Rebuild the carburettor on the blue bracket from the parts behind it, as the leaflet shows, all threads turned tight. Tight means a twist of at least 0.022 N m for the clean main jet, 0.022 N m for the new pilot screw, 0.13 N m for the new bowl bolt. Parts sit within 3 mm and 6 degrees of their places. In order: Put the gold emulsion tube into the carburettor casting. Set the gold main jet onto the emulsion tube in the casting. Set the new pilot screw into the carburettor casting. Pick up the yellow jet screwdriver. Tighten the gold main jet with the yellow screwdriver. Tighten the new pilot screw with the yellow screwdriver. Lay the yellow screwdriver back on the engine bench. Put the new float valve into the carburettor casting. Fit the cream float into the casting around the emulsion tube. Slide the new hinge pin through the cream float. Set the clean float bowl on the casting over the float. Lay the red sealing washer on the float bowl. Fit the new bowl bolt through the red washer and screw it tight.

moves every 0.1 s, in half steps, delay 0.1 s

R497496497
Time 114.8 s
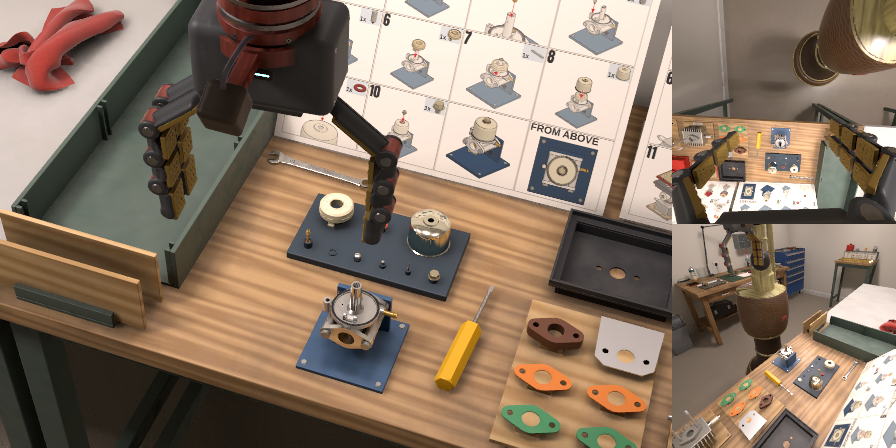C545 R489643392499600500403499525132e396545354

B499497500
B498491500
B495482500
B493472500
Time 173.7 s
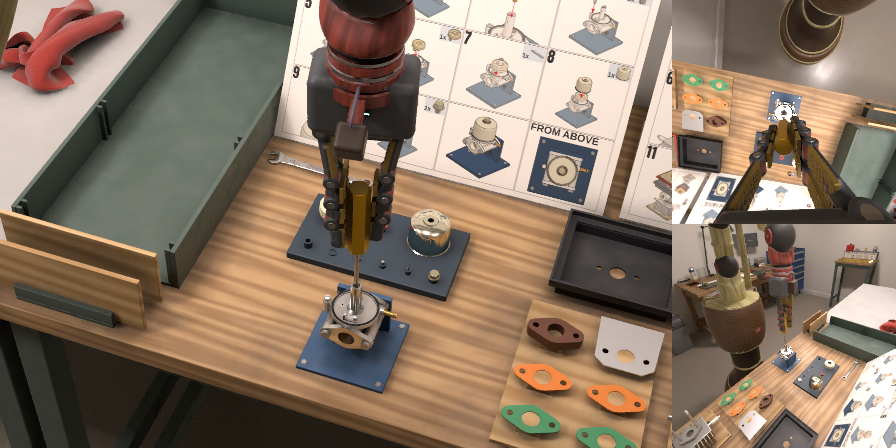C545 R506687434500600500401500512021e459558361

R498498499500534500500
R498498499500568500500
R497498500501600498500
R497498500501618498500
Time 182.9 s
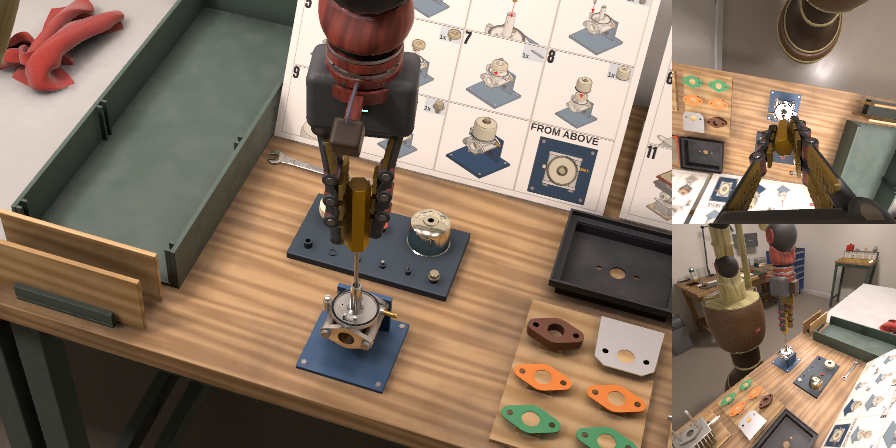C545 R506686435500600500401500513021e459558361

Re505494507
R498498493
hold
R499498494
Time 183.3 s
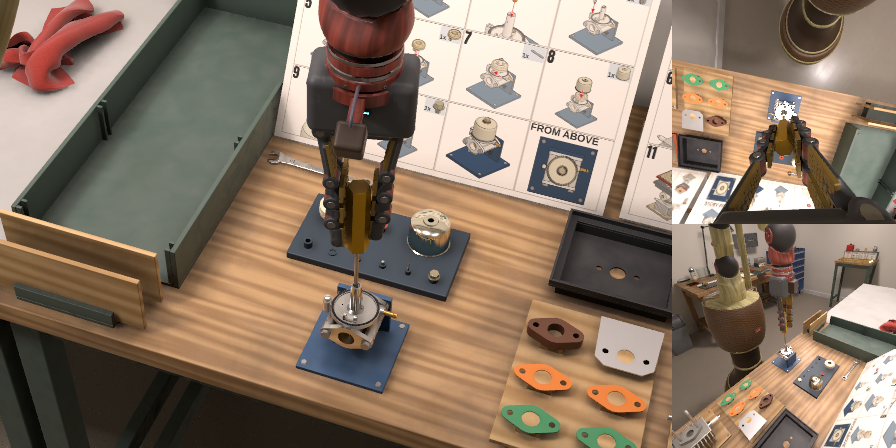C545 R506687434500600500401500512021e459558361

hold
hold
hold
R498500499
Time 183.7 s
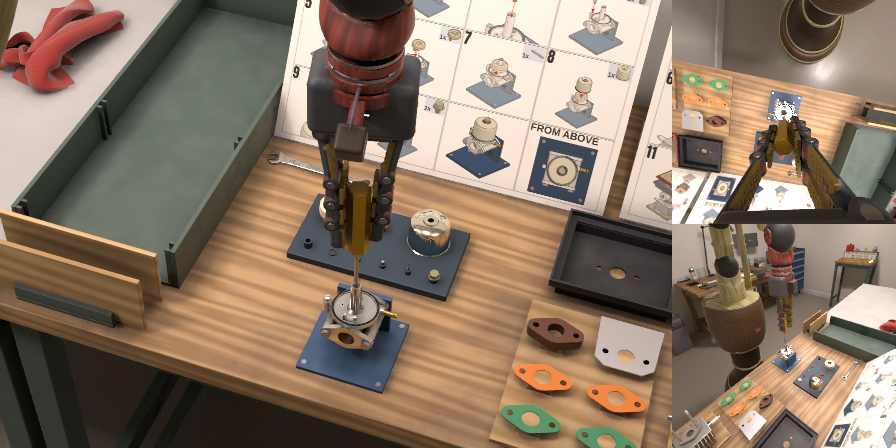C545 R506687434500600500401500512021e459558361

hold
hold
R498498499
hold
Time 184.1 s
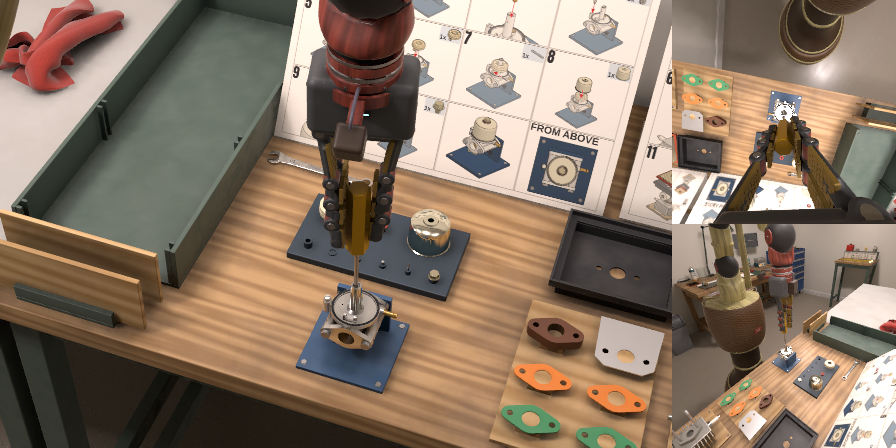C545 R506687434500600500401500513021e459558361

R498498499500506500500
R498498499500534500500
R498498499500568500500
R498498499501600498500
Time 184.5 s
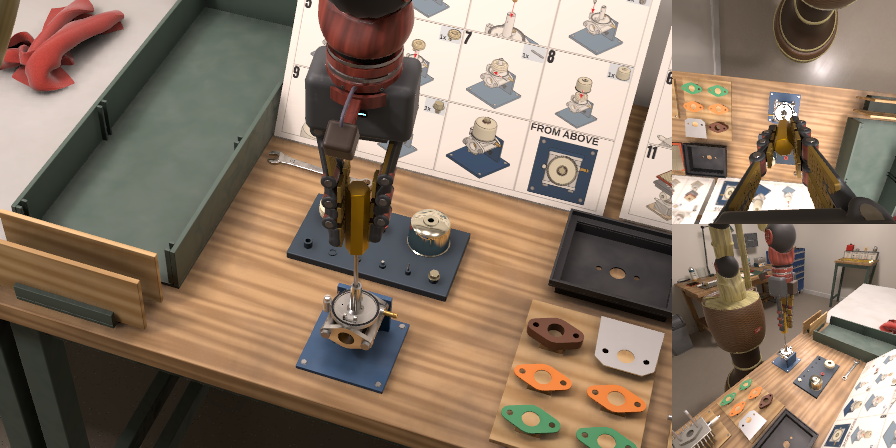C545 R506687434500600500404500528021e459558361

R497498500501618498500
R497498500501626498500
R500498500502626501500
R500498500502626501500
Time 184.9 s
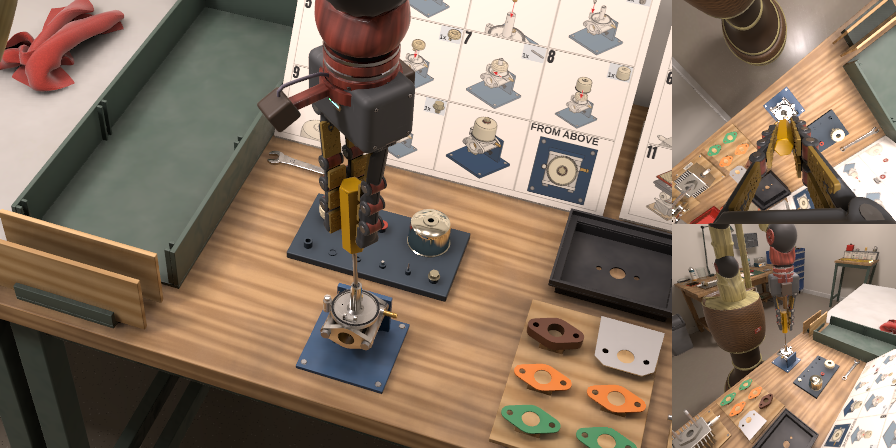C545 R505687434500600499455501589021e459558362

R500498500503628500500
R498498499501628498500
R498498499501628498500
R500498500500628500500
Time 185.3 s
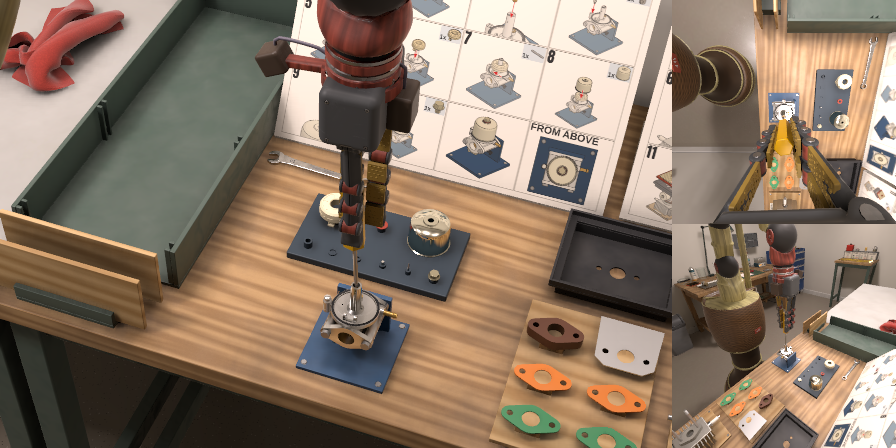C545 R506687435500600500541500591021e459558362

R500498500500628500500
R501498498502626501500
R500498497503624500500
R500498497501606498500
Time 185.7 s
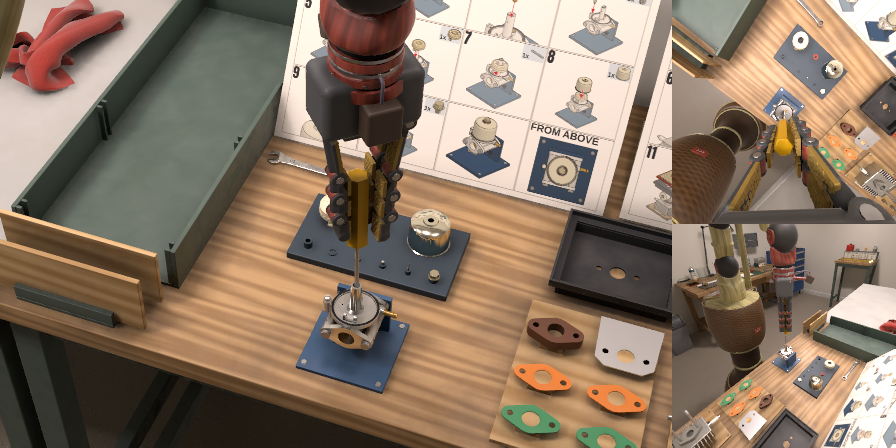C545 R506687435499600500597501525021e459558362

R498498499501580498500
R498498499500544500500
hold
R498494499
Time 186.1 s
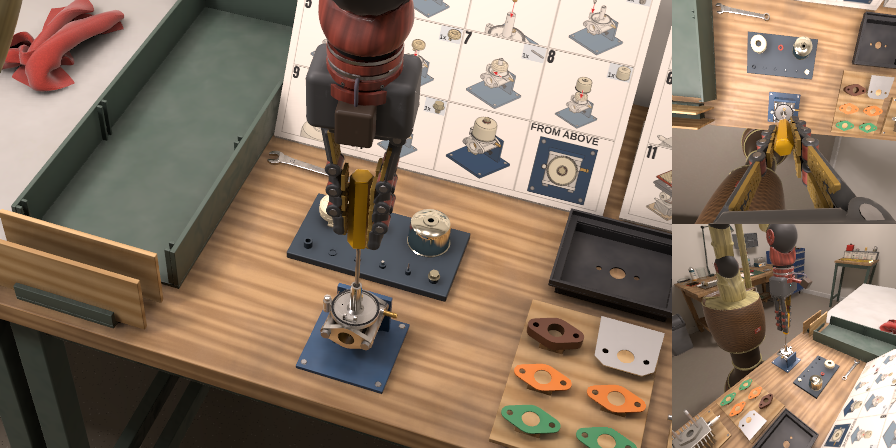C545 R506687435500600500597500478021e459558362

R498492499500496500500
R498490499500478500500
R497492500500452500500
R496496499500418500500
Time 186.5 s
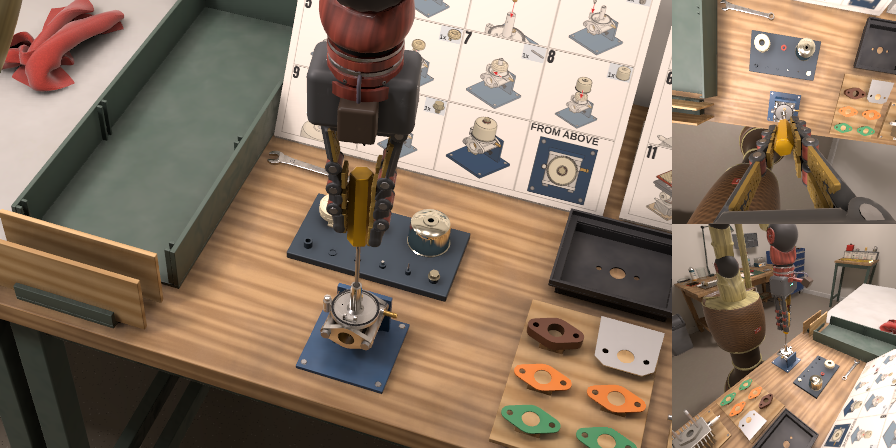C545 R506686435500600499599500487021e459558362

R496498499500392500500
R497496497500378500500
R495496496500374500500
R497496495500374500500
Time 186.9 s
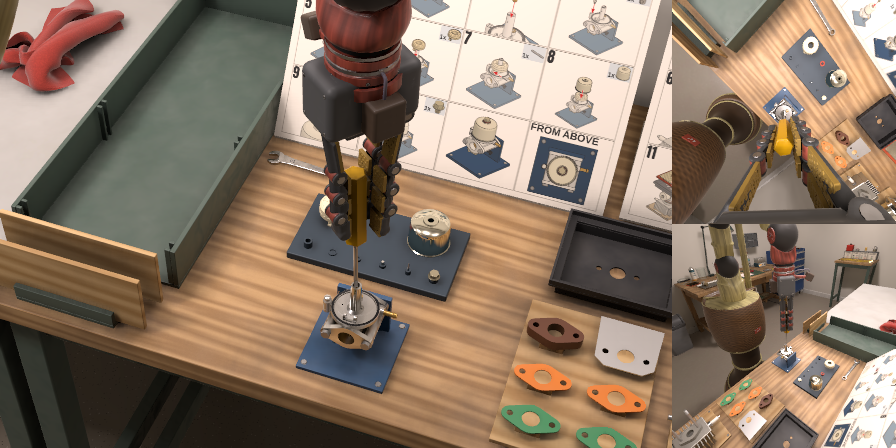C545 R505686435500600500581500559021e458558362

R497496495500374500500
R498496496499372502500
R498496496499372502500
R501496496500374500500
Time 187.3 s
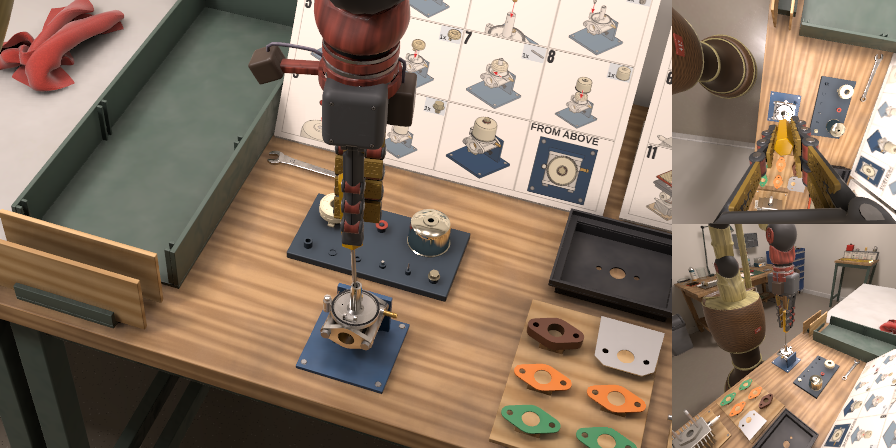C545 R505686434500600500505500600021e458558361

R499496494500374500500
R499496494498372499500
R501496496498376499500
R501498498500394500500
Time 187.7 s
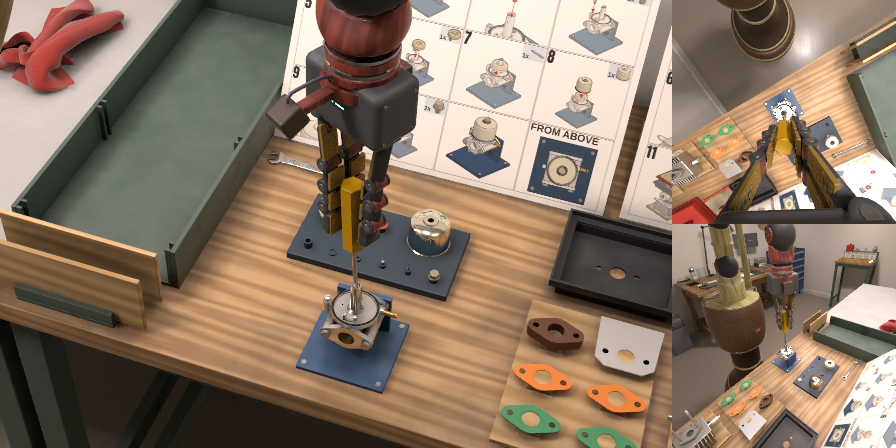C545 R505686434500600500425500566021e458558361

R501500498500416500500
R500500497500440500500
R500500497500460500500
R500498497500480500500
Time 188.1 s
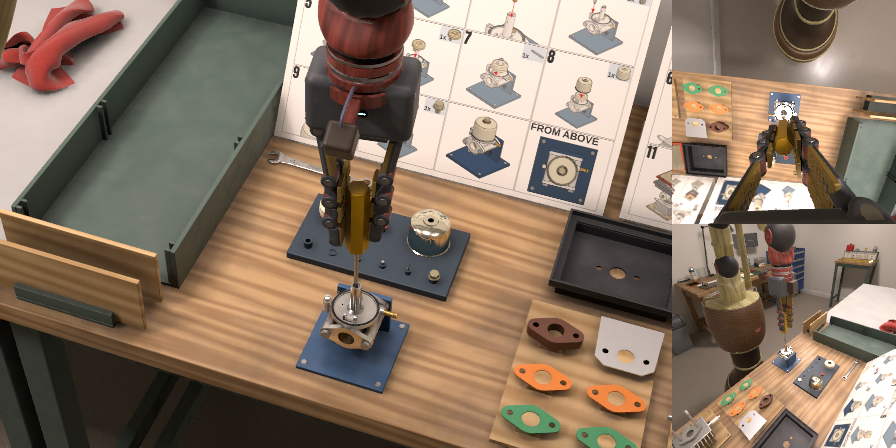C545 R506687434500600500402500518021e458558361

R500498500
R499498502
R499498502
R499496502
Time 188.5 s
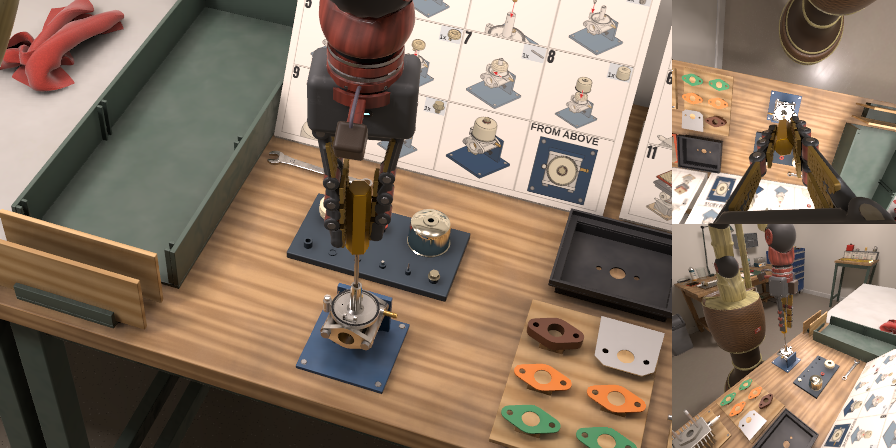C545 R506687434500600500401500512021e459558361

R499496502
R499496502
R499496502
R498498499
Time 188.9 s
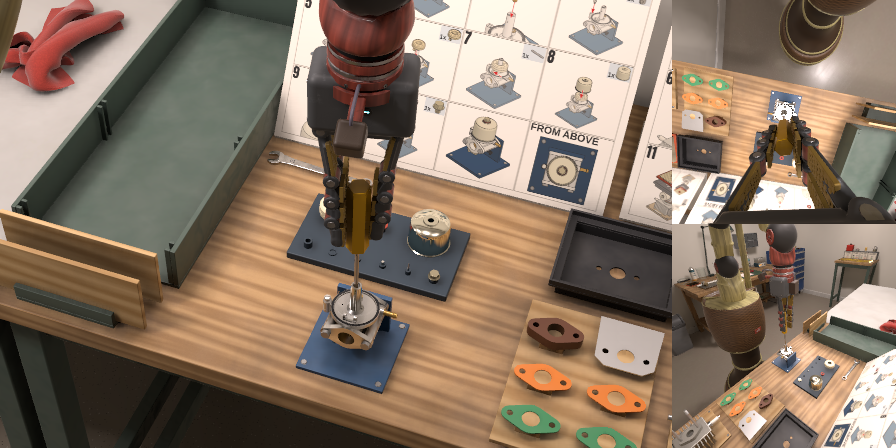C545 R506687434500600499401500513021e459558362

hold
R498498496
hold
hold
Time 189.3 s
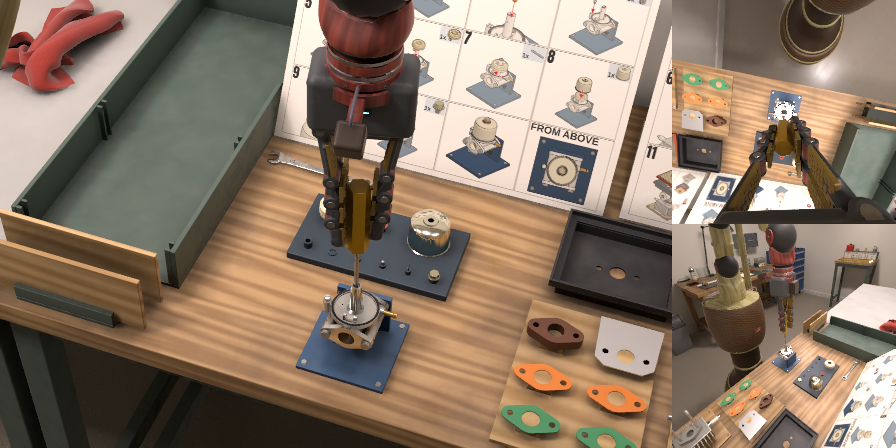C545 R506687434500600500401500513021e459558362

hold
R498498499500534500500
R498498499500572500500
R498498499500602500500
R498498499501618498500
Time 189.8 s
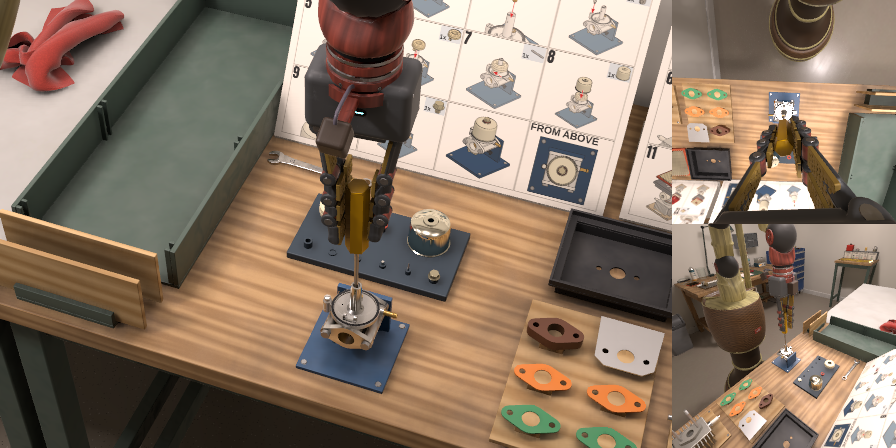C545 R506687434500600500406500535021e459558362

R498498499503626500500
R498498499503626500500
R500498497502626501500
R500498497502628501500
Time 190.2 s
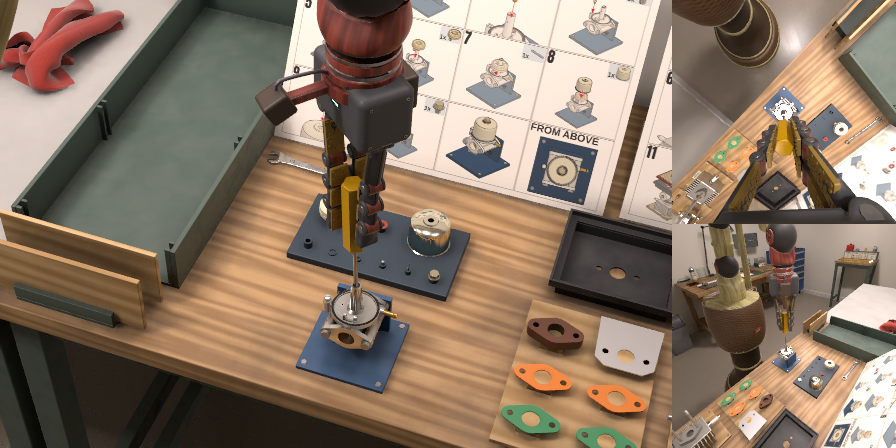C545 R506687434500600500465500594021e459558361

R500498497500628500500
R498498499500628500500
R498498499500628500500
R498498499501628498500
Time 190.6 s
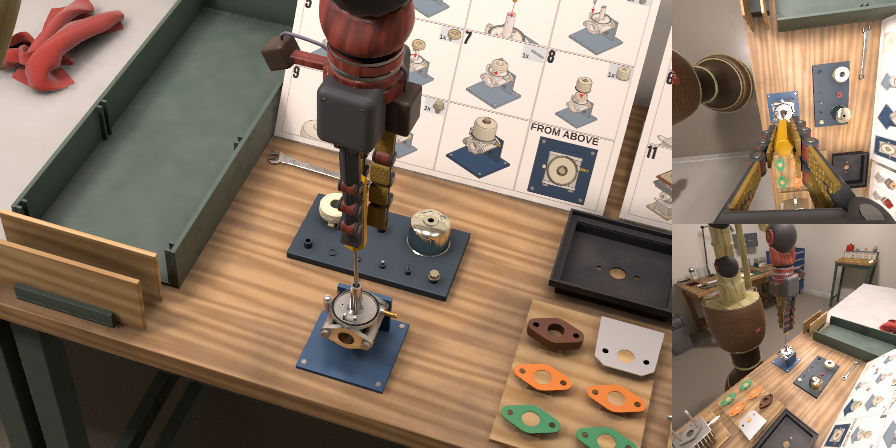C545 R506687435500600500551500586021e459559362

R498498496503626500500
R500498497503622500500
R500498497502604501500
R498498499500580500500
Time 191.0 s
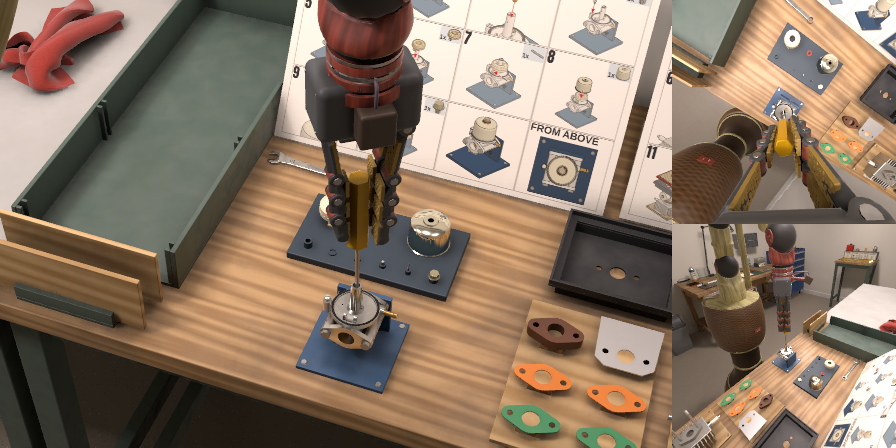C545 R506687434500600500599500515021e459558361

R498498499500546500500
hold
R498494499
R498492499502496501500
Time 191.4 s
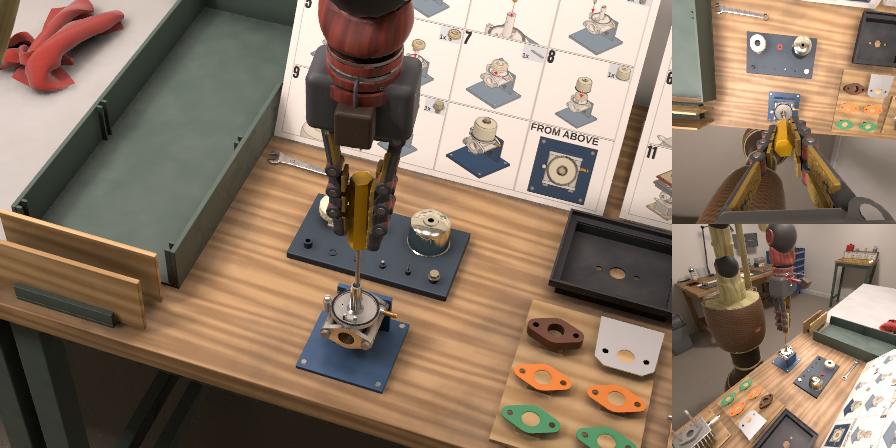C545 R506687434500600500597500477021e459559361

R498492499500476500500
R498492496500452500500
R498494496500418500500
R500496497500392500500
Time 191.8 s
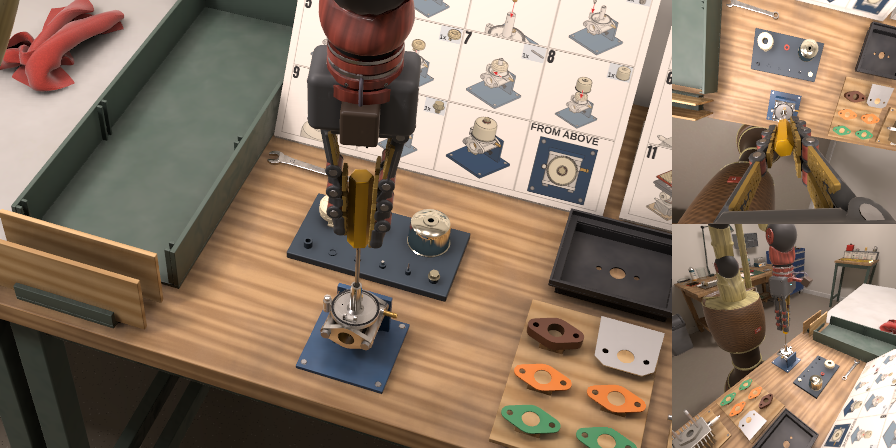C545 R506686434500600500600500494021e458558361

R500498497500378500500
R500498500500374500500
R500496500498374499500
R498496499498374499500
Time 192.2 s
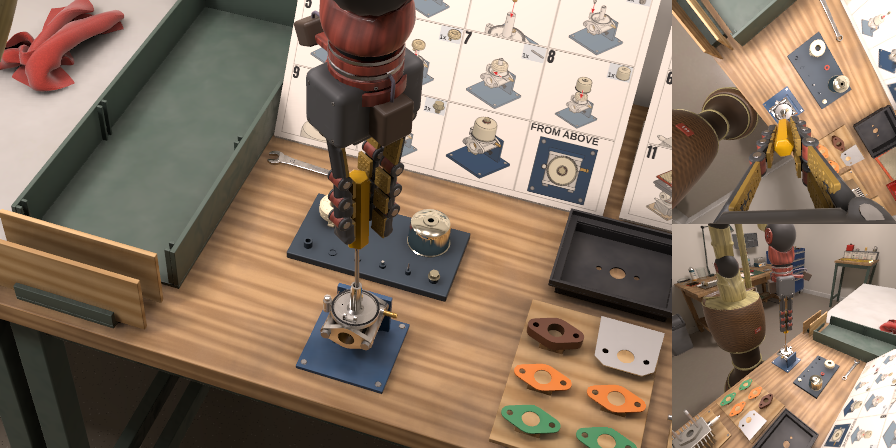C545 R506686434500600500574500568021e459558361

R498496499498374499500
R498496499499372502500
R498496499499372502500
R498498499500374500500
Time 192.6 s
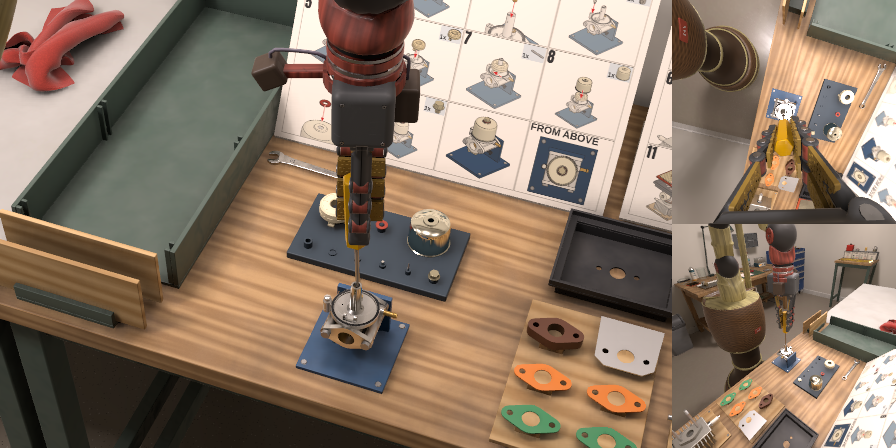C545 R506686435500600500494500600021e459558361

R498498499500374500500
R497496497500376500500
R497496497500394500500
R498498499498416499500
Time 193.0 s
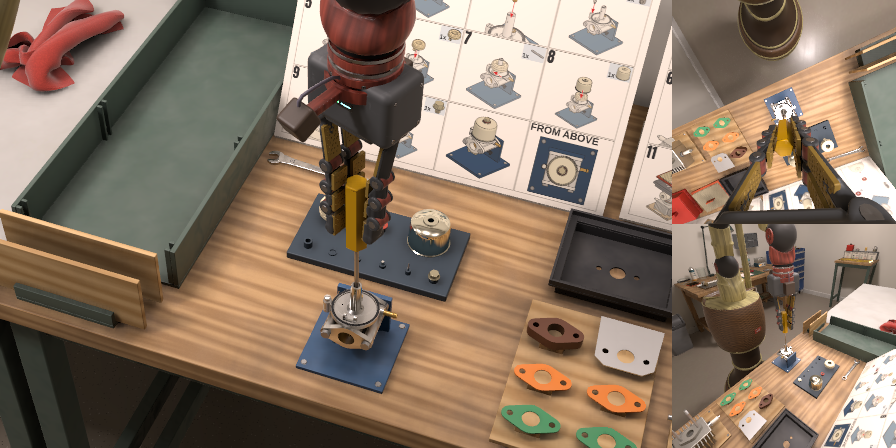C545 R506686435500600500419500558021e459558361

R498500499498440499500
R498500499500460500500
R498500496500480500500
Re506494508
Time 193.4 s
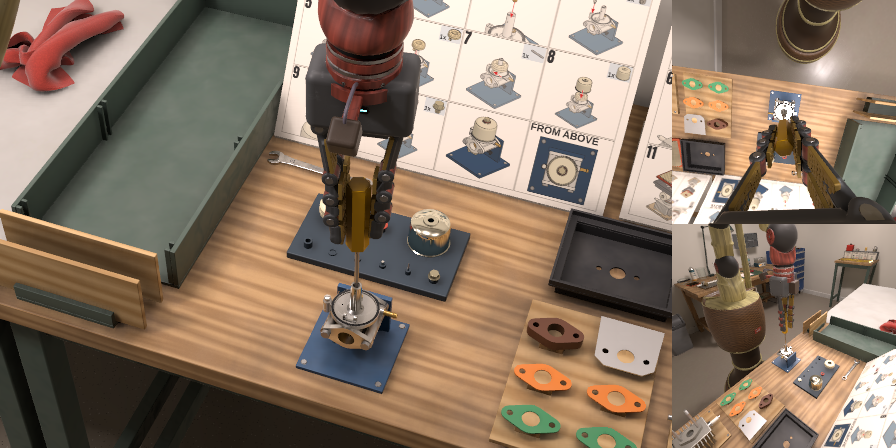C545 R506687435500600500401500515021e459559361

hold
R499498494500500500500
hold
R498498493
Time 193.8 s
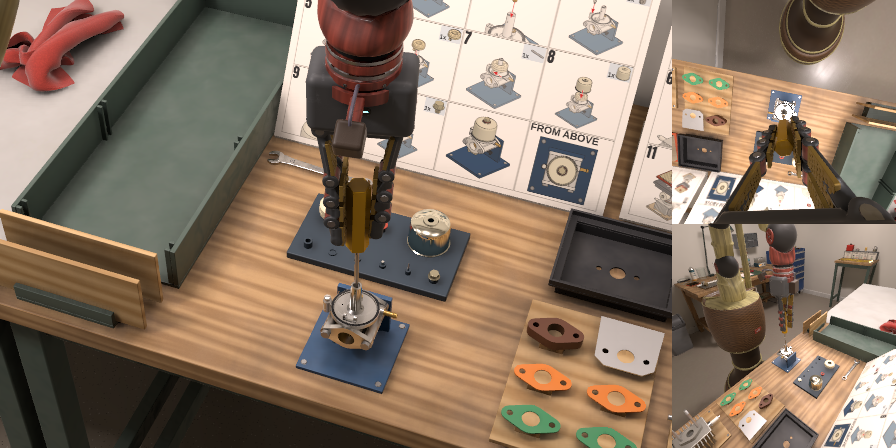C545 R506687434500600500401500512021e459558361

R499498494
hold
R500498497
R498500499
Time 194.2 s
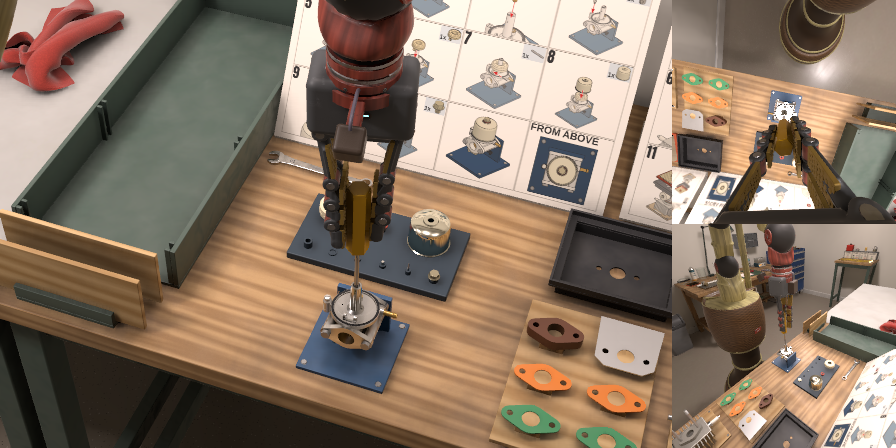C545 R506687434500600501401500512021e459558361

hold
hold
hold
R498498499500536500500
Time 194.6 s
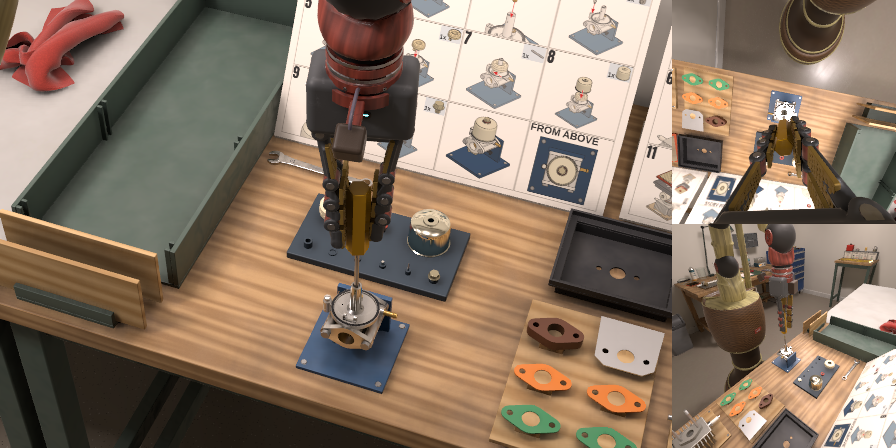C545 R506687434500600500401500512021e459558361

R497498500500572500500
R497498500500602500500
R498498499502616501500
R498498499503626500500
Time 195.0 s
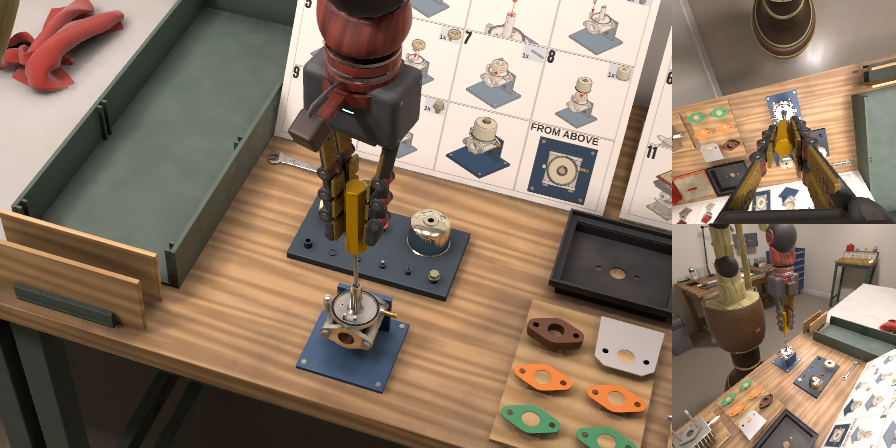C545 R506687434500600499421500561021e459558362

R498498499503628500500
R498498499500628500500
R500498500500628500500
R500498500500628500500
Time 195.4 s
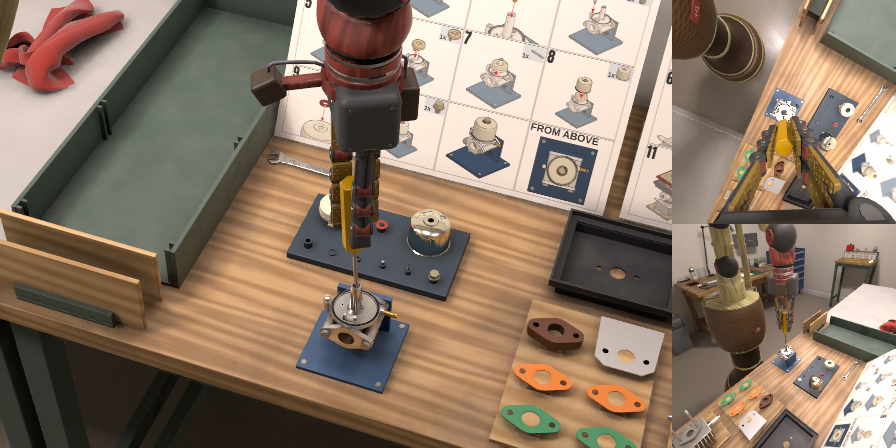C545 R506687434500600500498500600021e459558361

R498498499503626500500
R498498499503626500500
R498498499503628500500
R500498500500628500500
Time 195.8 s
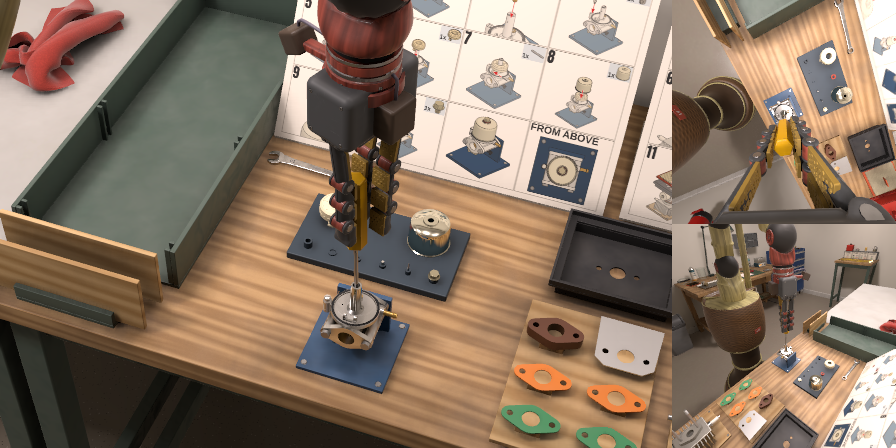C545 R506687435500600500576500564021e459558362

R498498499500624500500
R498498499502604501500
R500498497503580500500
R500498497502546501500
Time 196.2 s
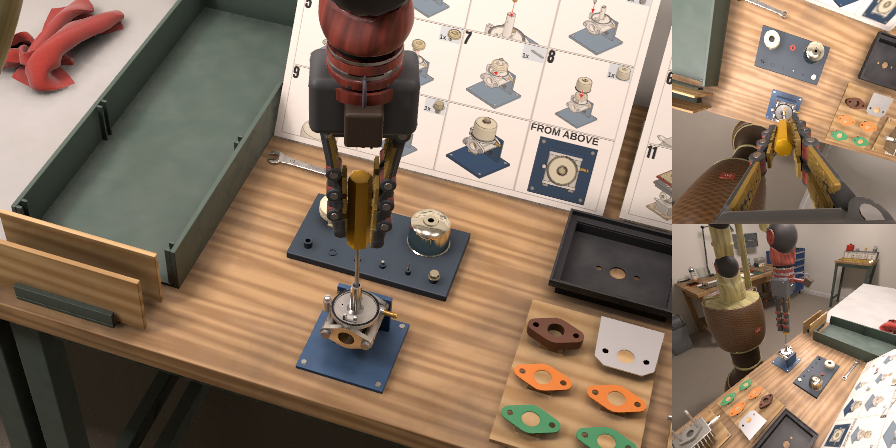C545 R506687435500600500600500491021e459558362

R498498499
R498494499500502500500
R498492499500496500500
R497492500500476500500
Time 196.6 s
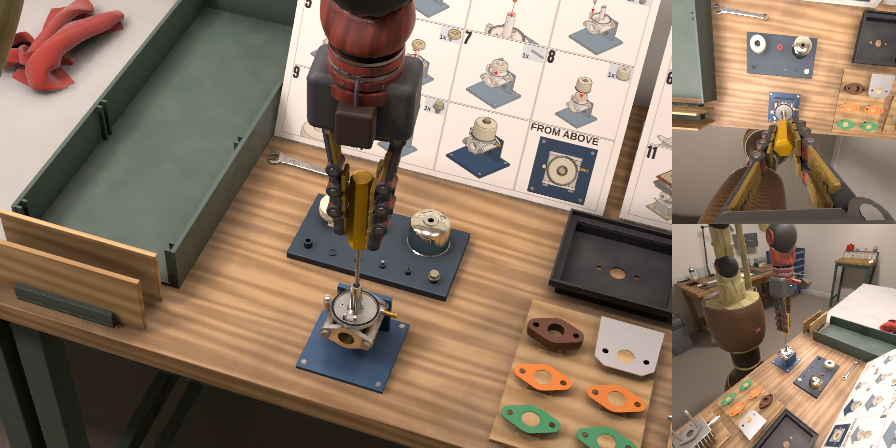C545 R506687435500600500597500477021e459559362

R497492500500450500500
R497494500500418500500
R497496497500392500500
R497496497500378500500
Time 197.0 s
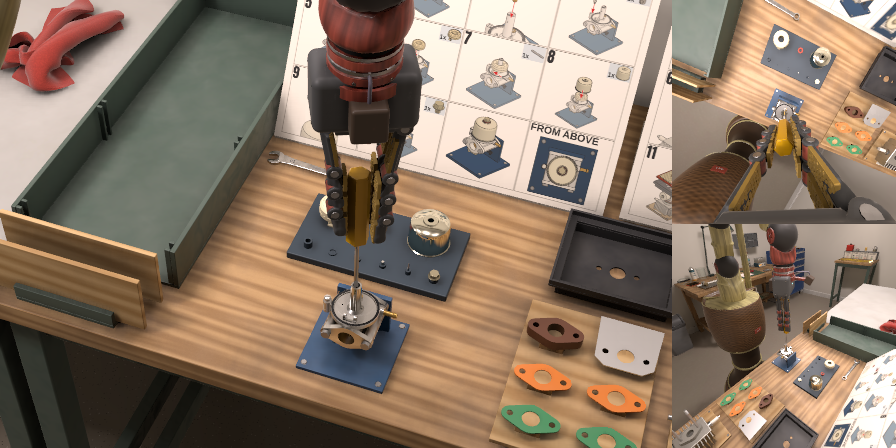C545 R506686435500600500598500519021e459558362

R495496496500374500500
R495496496500374500500
R498498496500374500500
R498498496500374500500
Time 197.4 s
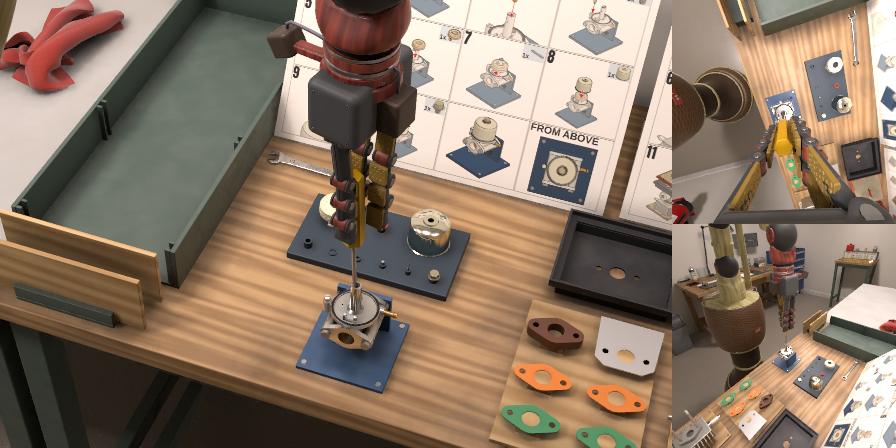C545 R505686435500600500548500588021e458558361

R498496496499372502500
R498496496498372499500
R501496496500374500500
R499498494500374500500
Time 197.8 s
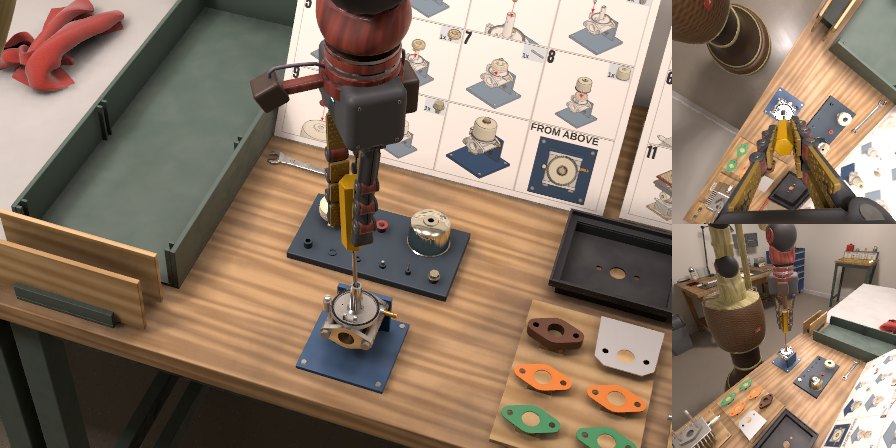C545 R505686434500600500461500592021e458558361

R501498496500376500500
R500498497498392499500
R500498497498416499500
R500500497498442499500
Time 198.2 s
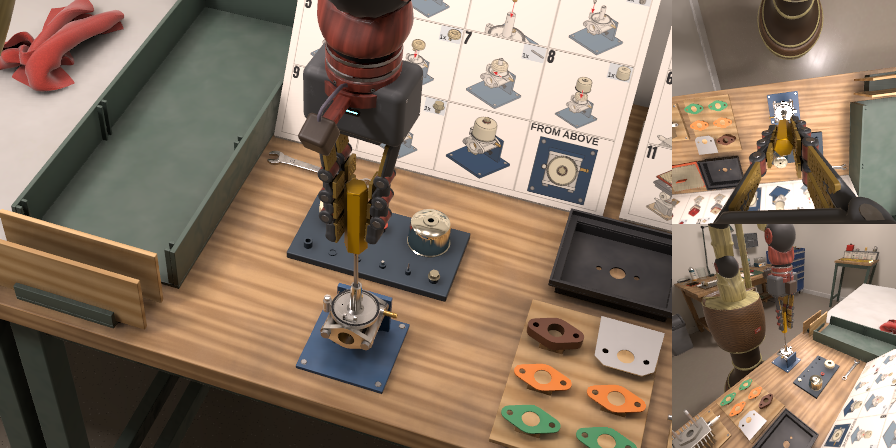C545 R506686434500600500407500536021e458558361

R500500497500460500500
R500498500500480500500
hold
R499498502500500500500
